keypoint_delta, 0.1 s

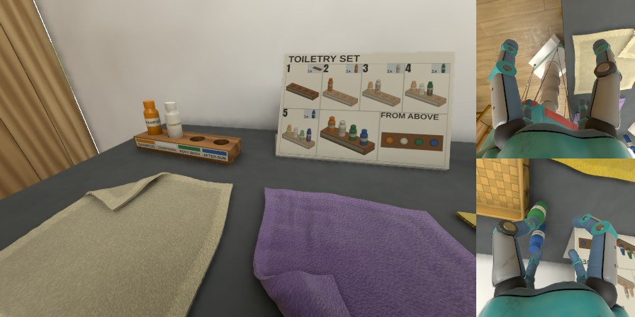R 557 36 266, -1 100 2, -70 -2 71, 69, tips 0 -41 123, 41 0 123, 0 41 123, -41 0 123. L -292 21 4, 0 100 -1, -43 1 90, 126, tips 0 73 123, 73 0 123, 0 -73 123, -73 0 123. Base. Head -25 28. Camera 207, 0 46 89, 100 0 0

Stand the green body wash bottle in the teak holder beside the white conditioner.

R534508500502500494502501507t500500500i500500500m500500500r500500500 L500500501
